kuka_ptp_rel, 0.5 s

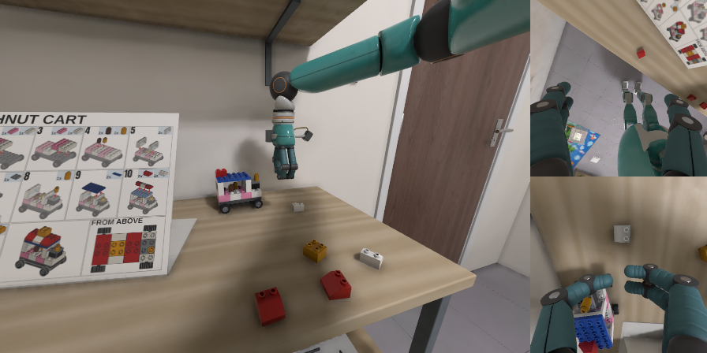R joints 81 90 -73 92 98 -77 -127, 478 -452 98, 0 0 -100, -85 53 0, 13, tips 0 -16 130, 12 15 131, -12 15 130. L joints 112 71 -59 98 110 -111 149, 456 220 343, 0 0 -100, 0 -100 0, 126, tips 0 75 145, 12 -74 147, -12 -74 147. Torso joints 448. Base. Head -46 15. Camera 170 -67 237, 67 -69 -26, -72 -70 0

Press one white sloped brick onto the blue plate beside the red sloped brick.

R: PTP_REL {A1 -3.37, A2 4.81, A3 -4.35, A4 3.64, A5 0.55, A6 7.07, A7 -0.95}
R: GRIP(14.0)
L: PTP_REL {A1 -0.10, A2 0.01, A3 -0.03, A4 0.07, A5 -0.01, A6 0.07, A7 0.01}
